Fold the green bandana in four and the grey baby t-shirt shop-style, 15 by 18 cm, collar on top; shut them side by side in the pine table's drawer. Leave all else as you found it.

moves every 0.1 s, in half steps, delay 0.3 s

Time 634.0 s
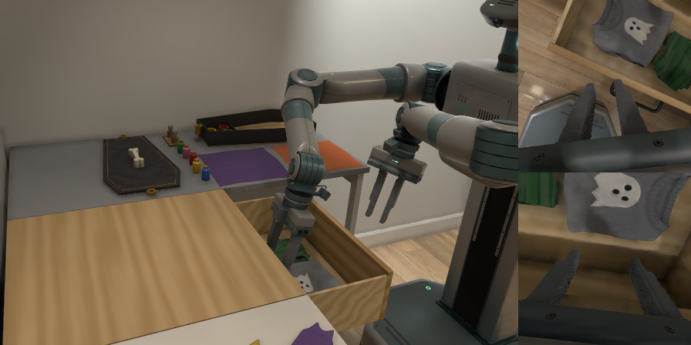C525 R520682502478597491541500409074e539588589 L584649517478597491416486552027e611570441

R492564493 L530508500502474505500
R494564498 L527508501502476505500
R498556499 L523506501502478505500
R500544500 L518506502503484503500
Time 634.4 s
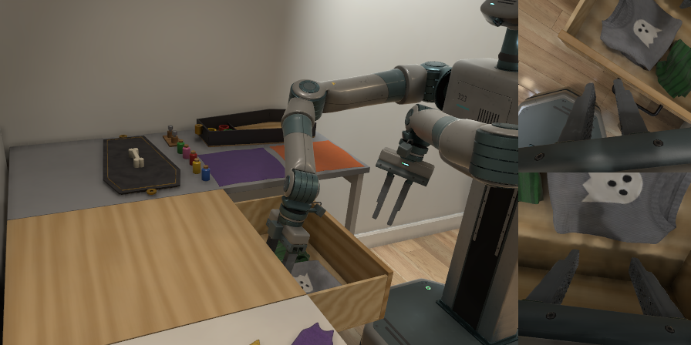C525 R518692500478597491541500409074e541596585 L589651517476597490410482539027e611571441

R499526502 L514504503501490503500
R501512503
hold
hold
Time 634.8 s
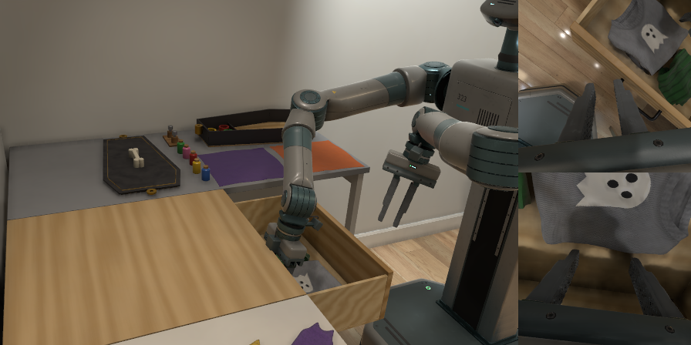C525 R517700500478597491541500409074e543601584 L592652517475596489407479530027e610573442

hold
R504498501 L500498500
R508498503
R513498506
R516496508
